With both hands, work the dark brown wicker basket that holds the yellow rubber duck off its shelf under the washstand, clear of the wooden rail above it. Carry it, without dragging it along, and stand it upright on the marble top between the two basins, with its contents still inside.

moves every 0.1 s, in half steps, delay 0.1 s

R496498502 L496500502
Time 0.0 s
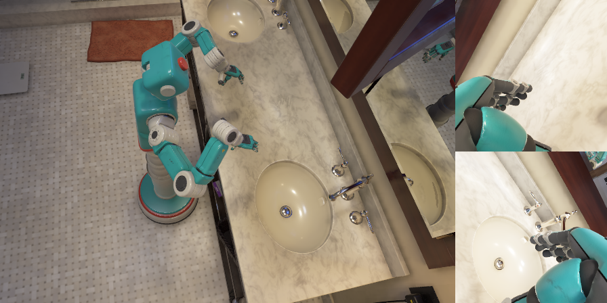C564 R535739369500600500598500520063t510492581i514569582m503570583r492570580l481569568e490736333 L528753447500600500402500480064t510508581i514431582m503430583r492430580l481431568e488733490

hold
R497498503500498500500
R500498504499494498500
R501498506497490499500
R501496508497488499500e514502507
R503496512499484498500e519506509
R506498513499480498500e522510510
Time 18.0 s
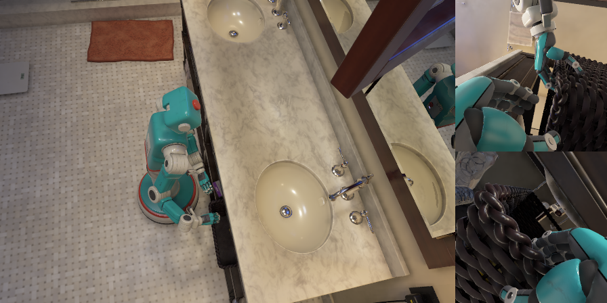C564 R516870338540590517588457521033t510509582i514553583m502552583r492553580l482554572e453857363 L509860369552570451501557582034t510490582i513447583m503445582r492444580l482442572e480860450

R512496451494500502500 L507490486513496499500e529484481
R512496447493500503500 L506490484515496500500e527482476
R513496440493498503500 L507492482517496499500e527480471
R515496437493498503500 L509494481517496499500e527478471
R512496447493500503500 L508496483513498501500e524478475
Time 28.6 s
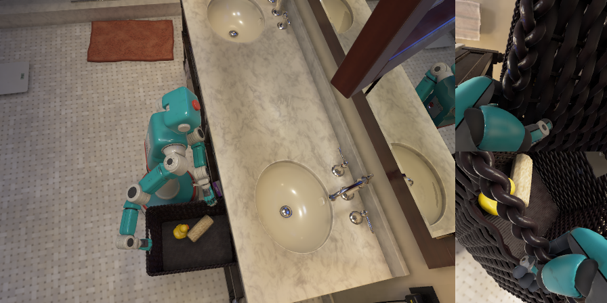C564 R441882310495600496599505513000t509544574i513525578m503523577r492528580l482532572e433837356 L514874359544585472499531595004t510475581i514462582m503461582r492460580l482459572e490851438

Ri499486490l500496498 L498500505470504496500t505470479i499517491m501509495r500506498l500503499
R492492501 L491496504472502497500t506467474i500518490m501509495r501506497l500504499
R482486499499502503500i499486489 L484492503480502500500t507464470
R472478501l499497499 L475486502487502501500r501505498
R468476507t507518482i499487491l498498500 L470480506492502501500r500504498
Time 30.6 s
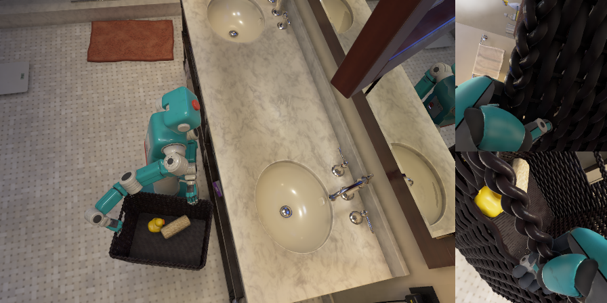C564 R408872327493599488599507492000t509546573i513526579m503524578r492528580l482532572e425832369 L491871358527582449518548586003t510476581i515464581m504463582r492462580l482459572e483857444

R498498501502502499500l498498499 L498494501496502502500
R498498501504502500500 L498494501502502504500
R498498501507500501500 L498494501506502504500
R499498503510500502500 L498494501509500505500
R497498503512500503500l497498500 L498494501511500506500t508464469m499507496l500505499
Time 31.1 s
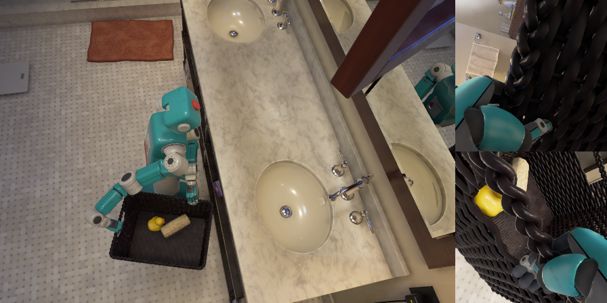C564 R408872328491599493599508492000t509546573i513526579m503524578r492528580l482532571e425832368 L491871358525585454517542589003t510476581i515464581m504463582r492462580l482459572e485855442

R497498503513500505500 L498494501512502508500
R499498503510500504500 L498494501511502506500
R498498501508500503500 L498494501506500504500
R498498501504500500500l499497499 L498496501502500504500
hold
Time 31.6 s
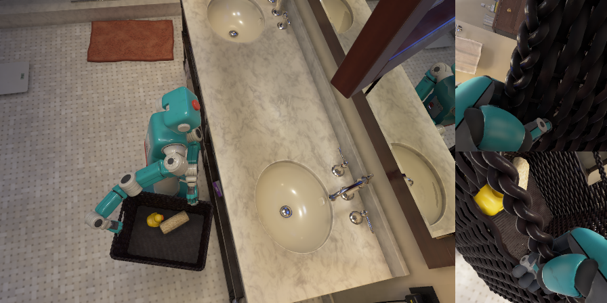C564 R408872328488599502599512493000t509546573i513526579m503524578r492528580l481532572e425831365 L491871358521591464516533593003t510476581i515464581m501463582r492461580l482459572e487853440

hold
hold
L499494503494500501500
R498496501500500500500 L499494503494500502500
R499496503503500501500 L498496501497500503500
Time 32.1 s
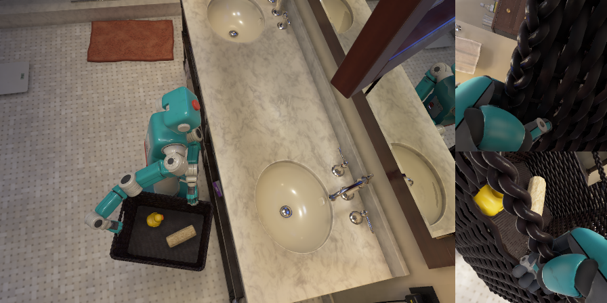C564 R408872328488599502599512493000t509546573i513526579m503524578r492528580l481532572e425831365 L491871358520591464516533593003t510476581i515464581m501463582r492461580l483459572e487853440

R499498503505500502500 L498496501502500504500
hold
R498498501 L498494501496498502500
hold
hold
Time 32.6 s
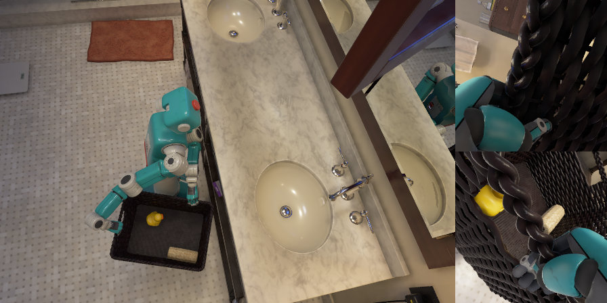C564 R408872328487599505599514493000t509546573i513526579m503524578r492528580l481532572e425830365 L491870358520592466515532594003t510476581i515464581m501463582r492461580l483459572e488853439

R498498501497500499500 L499496503491500499500
R500498500494500496500 L499496503487500499500
R500498500490500496500 L497496503483500496500
R499498498487500495500 L497496503481500495500
R497498499488502497500 L497498503481500495500
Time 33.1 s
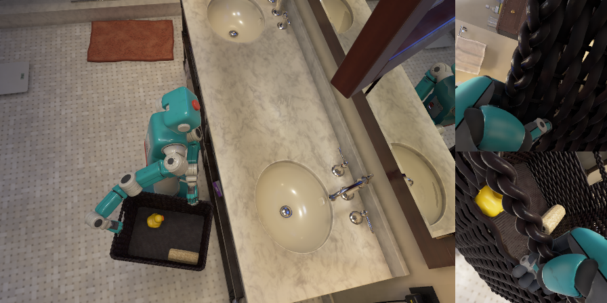C564 R408872328489599498599510493000t509546573i513526579m503524578r492528580l481532572e425831366 L491871358522588459516539591003t510476581i515464581m501463582r492461580l483459572e486854441

R498498501492502497500 L497496503483500496500
R498498501495500498500i499487491l499497499
hold
L498496501
hold
hold
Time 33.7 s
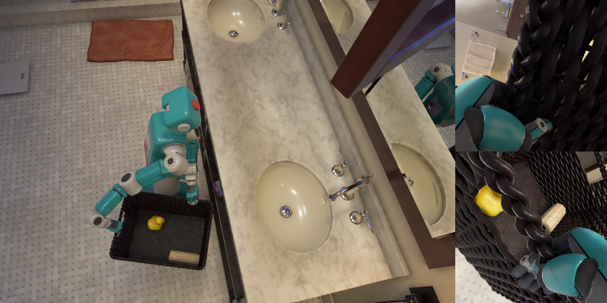C564 R408872327490599494599509492000t509546573i513526579m503524578r492528580l481532571e425832367 L491871358524586454517543589003t510476581i515464581m501463582r492462580l483459572e485855443

R500494500 L499492503
R500490500e501494497 L499486503l499505499e497490499
R499482503e499486498 L498478501e497482499
R498476501e496476502 L498472501e497474499
R498468501e493468503 L499466503e497470499
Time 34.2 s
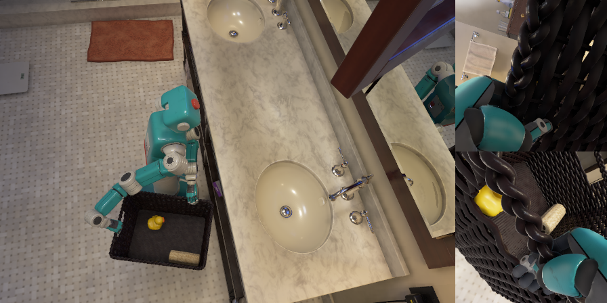C564 R408869327491599494599509492000t509546573i513526579m503524578r492528580l481532571e424829368 L491867358524586454517543589003t510477581i515464581m501463582r492462580l482459572e485852442

R498462501e493464503 L497460503e496462500
R499456503501500497500e493458503 L497454503e497456499
R498450501e491456504 L498448501e497452499
R498446501e490454507 L498442501e499452498
R499446503e491456508 L499444503e499452498
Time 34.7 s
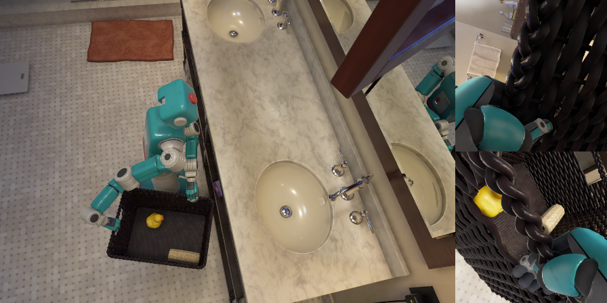C564 R408857327492599495599508492000t509546573i513526579m503524578r492528580l481532571e422818369 L491856358524586454517543589003t510477581i515464581m501463582r492462580l482459572e484840442

R499448503e492456506 L499448503e498452501
R498450501e493456503 L497450503e497452499
R498454501e493456503 L496450502e497454499
R498456501e493458503 L499452503e497454499
R498456501e494458502 L499452503e497454499
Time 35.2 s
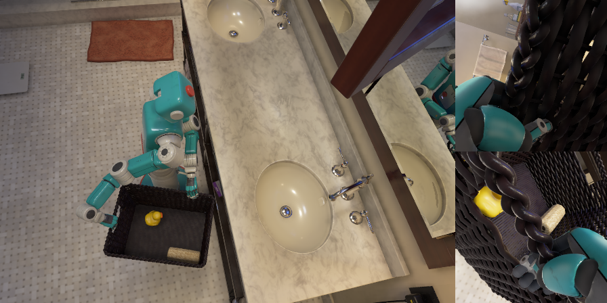C564 R408845327492600495599508492000t509546573i513526579m503524578r492528580l481532571e420807371 L491843358524586454517543589003t510477581i515464581m501463582r492462580l482459572e484828442

R498456501e494458502 L499454503e497454499
R498454501e494458502 L499454503e497454499
R499452503e493458503 L497452503e497454499
R499454503e494458502 L497452503494500501500e497454499
R498454501e494456502 L499452503e497454499
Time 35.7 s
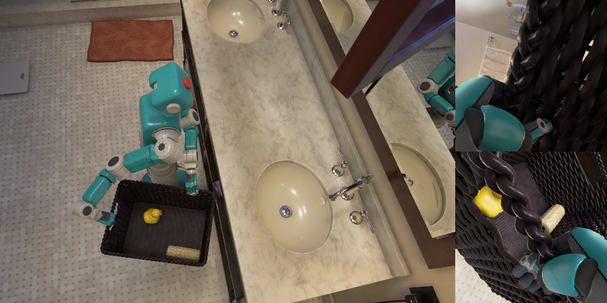C564 R408833328492599495599508492000t509546573i513526579m503524578r492528580l481532571e419796372 L491832358524586454517543589003t510477581i515464581m501463582r492462580l482459572e484815443

R498456501e494456502 L498452501e497454499
R498456501e494458502 L498454501e497454499
R498456501e496458502 L499456503t508463468l499506498e497454499
R499454503e494456502 L497452503e497454499
R499454503e494456502 L497450503e497454499
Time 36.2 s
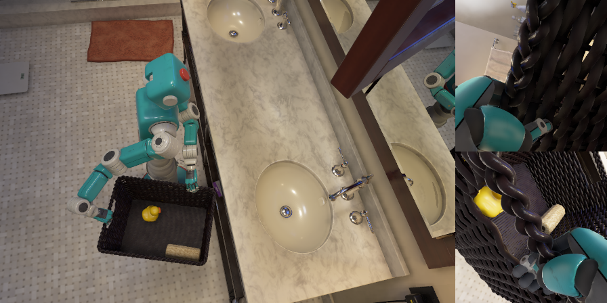C564 R408822327492599495599508492000t509546573i513526579m503524578r492528580l481532571e417784373 L491820358524585454517543589003t510477581i515464581m501463582r492462580l482459572e483803443

R499452503e494456502 L499450503e499454498
R498454501e494456502 L499452503e497456499
R498456501e496458502 L499454503e497456499
R499456503e496458502 L499456503e497456499
R499454503e496458502 L499454503e497456499
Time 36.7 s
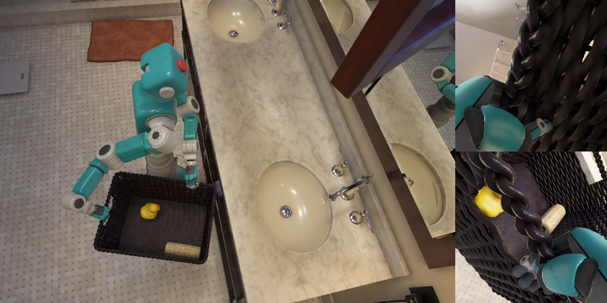C564 R408810327492599495599508492000t509546573i513526579m503524578r492528580l481532571e416773374 L491809358524585454517543589003t510477581i515464581m501463582r492462580l482459572e483791443

R498456501e496458500 L499454503e497456499
R498454501e496456500 L499452503e497456499
R499452503e494456502 L499450503e497456499
R499456503e496456502 L499454503e497456499
R499458503e496456500 L500456504e497456499
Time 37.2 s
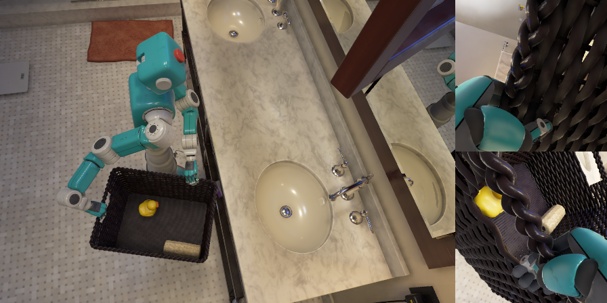C564 R408799328492599495599508492000t509546573i513526579m503524578r492528580l481532571e415761374 L491798358524585454517543589003t510477581i515464581m501463582r492462580l482459572e483779443

R498454501e496456500 L497452503e497456499
R498452501e496456500 L497452503e497456499
R499454503e496456502 L499452503e499456498
R501454502e496456502 L500454504e499456498
R501456502e496456502 L499454503e497456499
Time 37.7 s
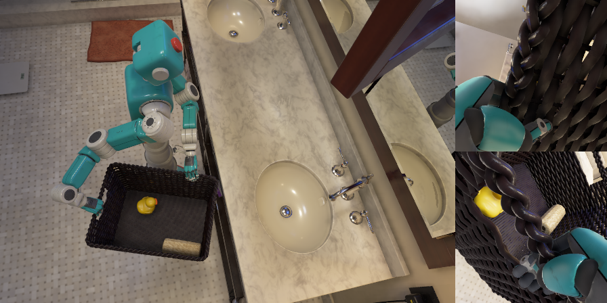C564 R408788327492599495599508492000t509546573i513526579m503524578r492528580l481532571e414750375 L491786358524585454517543589003t510477581i515464581m501463582r492462580l482459572e483767443

R499456503e497456499 L499454503e497456497
R498454501e496454500 L499452503e497456497
R498452501e496454500 L499452503e497456499
R499456503e496456502 L499456503e497456499
R499464503e498458501 L500462504e496458500
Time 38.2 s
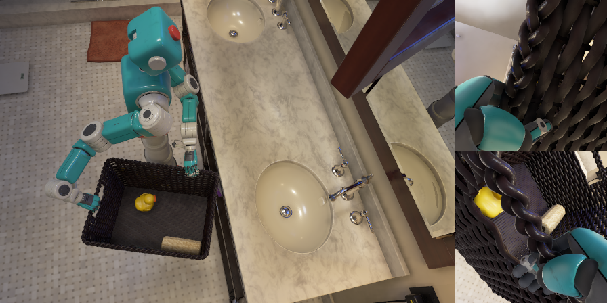C564 R408776327492599494599508492000t509546573i513526579m503524578r492528580l481532571e413738375 L491775358524585454517543589003t510477581i515464581m501463582r492462580l482459572e482756443

R499470503e499464498 L500470504e496464500
R499476503e497472499 L499476503e497474497
R501484502498500501500l498498499e497484499 L499482503e498486496
R501490502e497492499 Le499496498
hold
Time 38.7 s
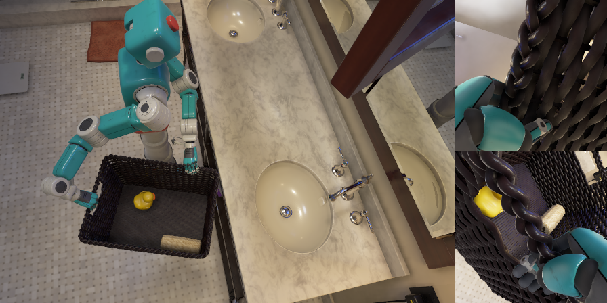C564 R408772327491599494599508492000t509546573i513526579m503524578r492528580l481532571e412732375 L491771358524585454517543589003t510477581i515464581m501463582r492462580l482459572e482750443

R499496503
hold
hold
R499492503 L499490503
R499482503e495478498 L499480503e499486498
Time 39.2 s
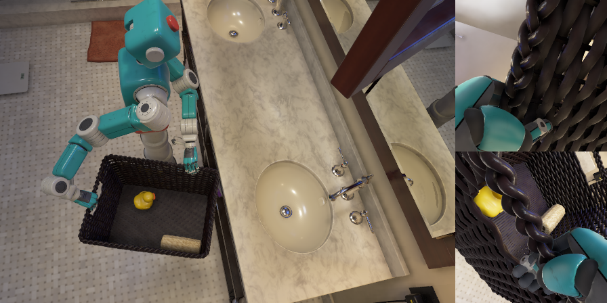C564 R408772327491599494599508492000t509546573i513526579m503524578r492528580l481532571e412732375 L491770358524585454517543589003t510477581i515464581m501463582r492462580l482459572e482750443

R499466503e493456499 L499464503t508463467i498516492m502508496r501504499l501506498e497468497
R499454503e493444499 L499450503e497456497
R501448502e493444499 L500446504e497454499
R501452502l498498500e495448498 L498450505m500505497l500505499e497456499
R501462502e497456497 L497462503e497462499
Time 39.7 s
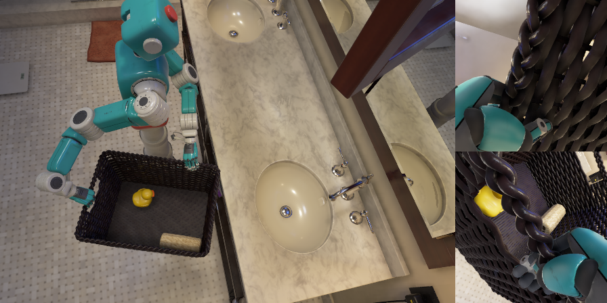C564 R408761327491599494599508492000t509546573i513526579m503524578r492528580l481532571e411719376 L491760358524585454517543589003t510477581i514464582m504463582r493462580l483459572e481739443

R499480503e498474496 L499480503e498478496
Le498496496
Rl499497499
hold
hold
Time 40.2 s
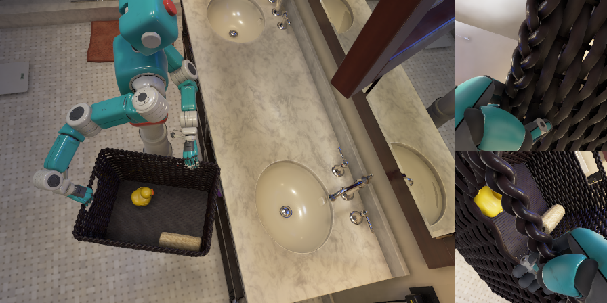C564 R408759327491599494599508492000t509546573i513526579m503524578r492528580l481532571e410716376 L491758358524585454517543589003t510476581i514464582m503463582r493462580l483459572e481737443

R517498504500494500500 L508496523494494501500
R536498504499488498500e509520505 L519496544494488502500
R561500506497480499500e516536506 L531498567494480502500
R579502507497474497500e523546503 L540500583494472501500
R595502507497470497500e532552497 L544502592496468500500
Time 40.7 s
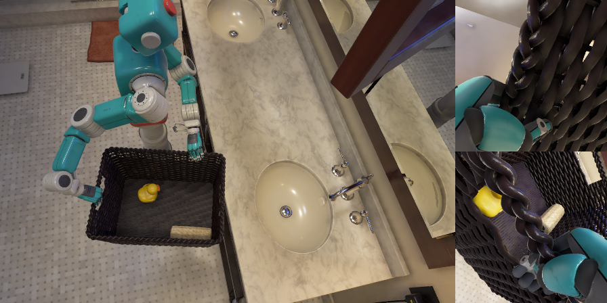C564 R420760328493599492600507506000t509546573i513526579m503524578r492528580l481532571e413722378 L497758370530585458504544590003t510477581i514464582m503463582r493462580l483459572e478740454

R603502506497468497500e539558490 L545502594496468502500
R605502507497468499500e548562484 L543502590496466502500
R606502509497468499500e542550482 L538500588496466500500
R605500512497468499500 L532500586496466500500
R604500514498468501500 L528498586496466500500
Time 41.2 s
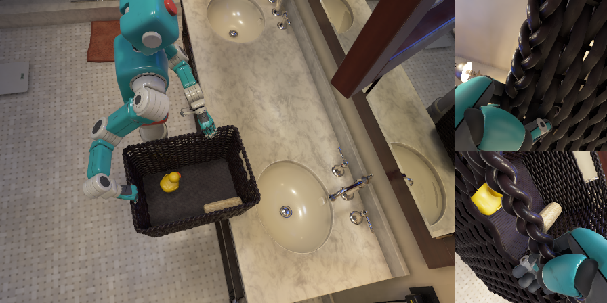C564 R448761330497599488594507534000t509546573i513526579m503524578r492528580l481532571e424735375 L508760394541586469476543587003t510476581i514464582m503463582r493462580l482459572e469743469

R604498519498468501500 L523498584495466498500
R603498521497468499500e521508463 L518498582495466498500
R602496524497468499500e510494452 L512496580496466500500i499515492r500505498
R601496528498466501500e508486438 L508494579496466500500
R601496533496466502500i499488492e517486428 L503494577497466497500
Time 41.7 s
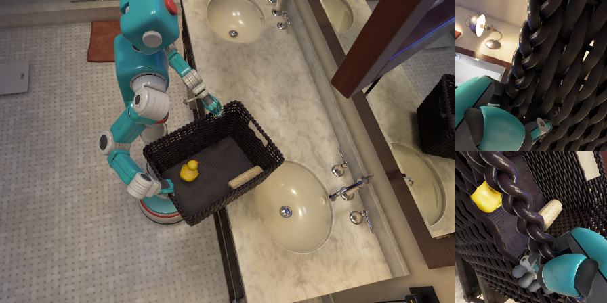C564 R476760336499599485579510561000t509546572i513526579m503524578r492528580l482532571e428736364 L513760416548586483449543575003t510476581i514464582m503463582r492462580l483459572e457743479

R598496536496468502500l498497499e538496432 L499494574497464497500
R596496542496468502500 L496494571497464497500
R596494546496468500500 L493494570497466497500
R595494549496468500500i499486490l501499500 L490494567497466497500
R592492552494468501500 L486492565497466497500
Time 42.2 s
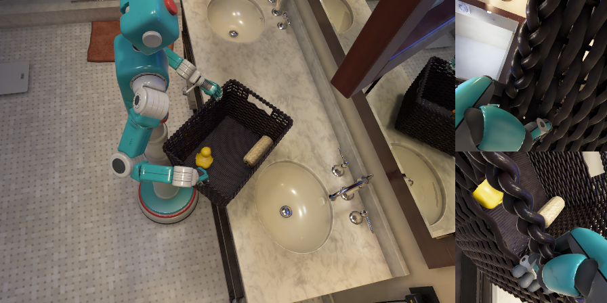C564 R502760347503598481557514581000t509546572i513526579m503524578r492528580l481533572e444737349 L513759435550586499428542555003t510476581i513464582m503463582r492462580l482459572e444741483

R589492556494468501500 L485492561497466497500
R587494561494468501500i499487491e603500482 L484492559497466497500e461494501
R584494564494470501500i499488491e607498496 L483492557497466497500e462494499
R583492567493470499500i499487491e605494507 L482492555498466496500e465496493
R580492570493470499500e603492521 L483492551498468496500e466496491
